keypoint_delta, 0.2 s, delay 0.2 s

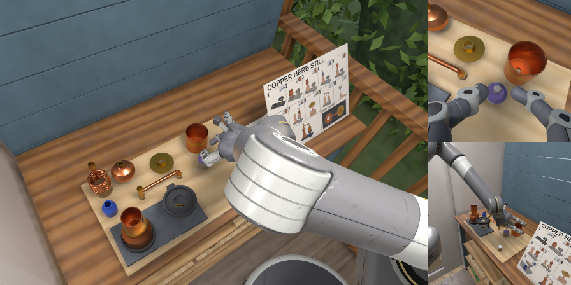R 47 805 552, -53 77 37, 53 -4 85, 30, tips 0 -28 176, 30 125 157, 0 26 178, -30 125 157. Base. Camera 940, 6 81 58, 100 -7 0

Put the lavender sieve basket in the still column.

R495518502496499499501499506t500500500i500500500m500500500r500500500 B500500500
